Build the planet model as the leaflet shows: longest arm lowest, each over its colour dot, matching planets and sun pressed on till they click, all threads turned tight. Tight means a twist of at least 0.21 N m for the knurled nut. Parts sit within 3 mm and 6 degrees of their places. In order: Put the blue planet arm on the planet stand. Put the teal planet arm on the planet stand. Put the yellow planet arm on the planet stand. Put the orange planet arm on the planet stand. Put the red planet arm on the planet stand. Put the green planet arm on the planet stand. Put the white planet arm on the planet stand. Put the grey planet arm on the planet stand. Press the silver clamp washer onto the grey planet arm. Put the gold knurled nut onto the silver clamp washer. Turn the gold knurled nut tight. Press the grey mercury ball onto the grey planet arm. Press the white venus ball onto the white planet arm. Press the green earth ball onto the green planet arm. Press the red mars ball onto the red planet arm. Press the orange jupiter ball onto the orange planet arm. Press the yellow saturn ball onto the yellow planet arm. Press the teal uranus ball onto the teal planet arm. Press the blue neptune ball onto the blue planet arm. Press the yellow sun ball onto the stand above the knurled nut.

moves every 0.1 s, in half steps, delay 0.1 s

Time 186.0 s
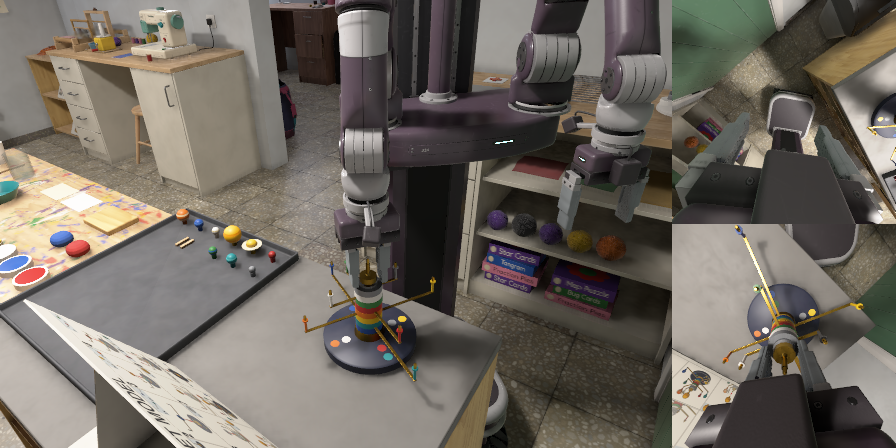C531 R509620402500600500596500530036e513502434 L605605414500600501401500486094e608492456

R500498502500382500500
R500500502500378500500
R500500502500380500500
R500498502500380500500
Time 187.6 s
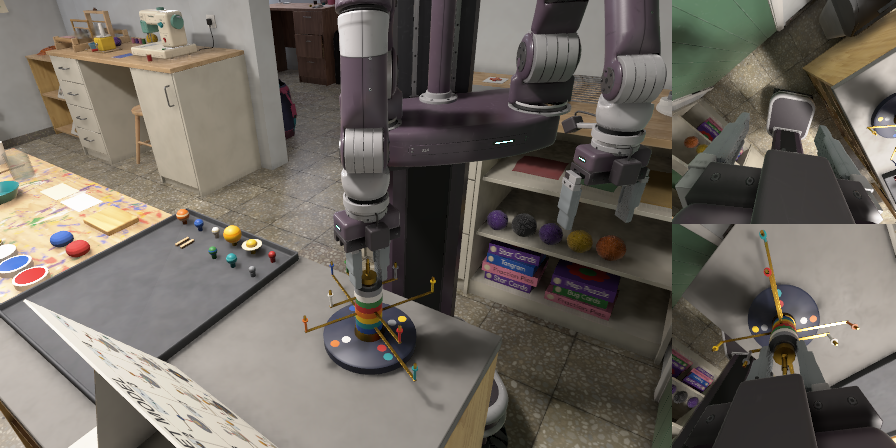C531 R509620403500600500419500442036e513502434 L605605414500600501401500486094e608492456

R500498502500380500500
R500498502500380500500
R500498502498378500500
R500498502498378500500
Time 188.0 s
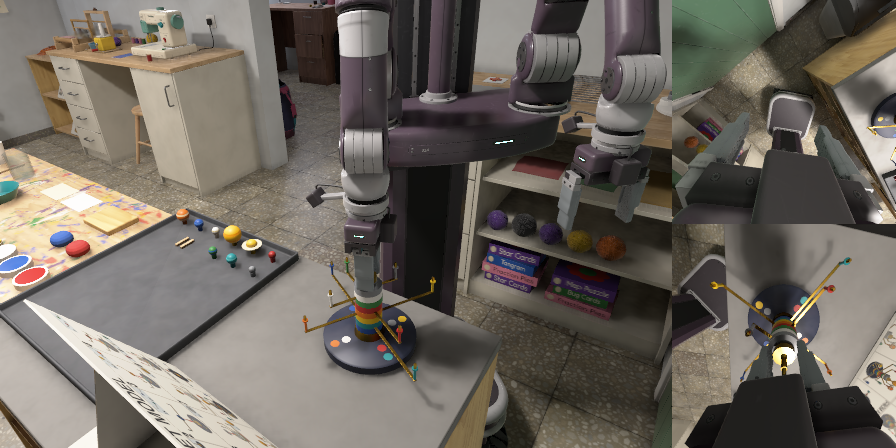C531 R509620402500600500492500400036e513502434 L605605414500600501401500486094e608492456

R500498502500380500500
R500498502500380500500
R500500502500380500500
R500500502500388500500
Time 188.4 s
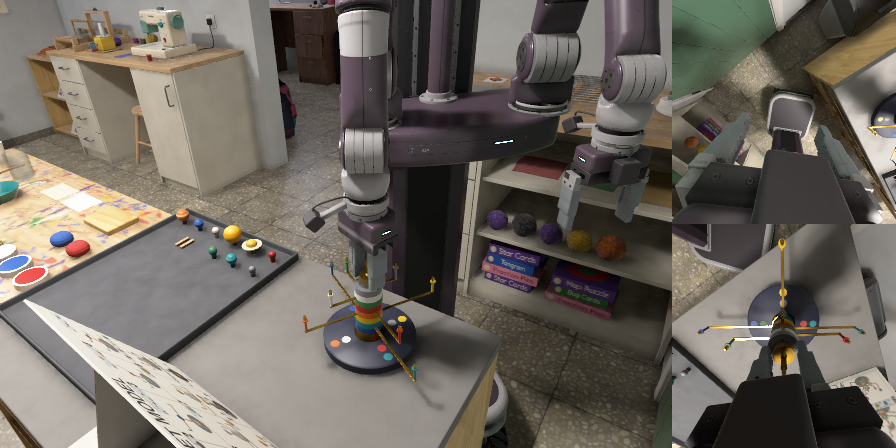C531 R509620403500600500572500430036e513502434 L605605414500600501401500486094e608492456

R500498502500428500500
hold
R500498502498496500500
hold
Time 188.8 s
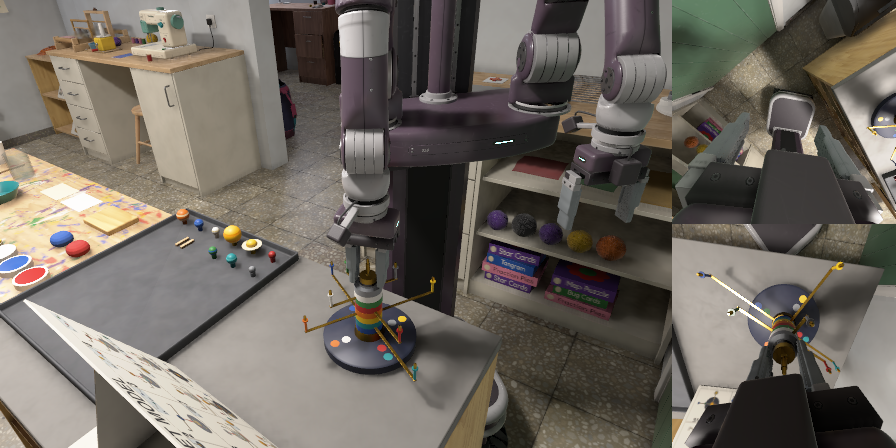C531 R509620402500600500594500467036e513502434 L605605414500600501401500486094e608492456

hold
R500498502500514500463
R500498502500534500500
R500498502500568500500
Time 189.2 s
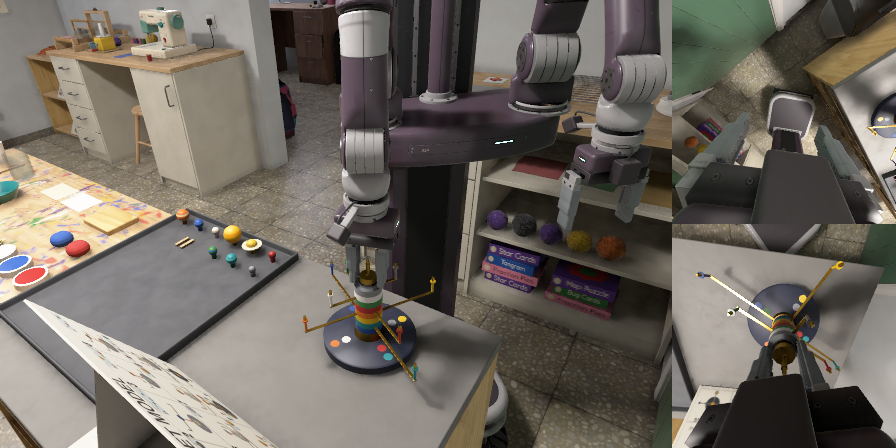C531 R509621403500600500592500461029e513502434 L605605414500600501401500486094e608492456

R500498502500600500500
R500498502500616500500
R502498501500620500500
R502498501500622500500
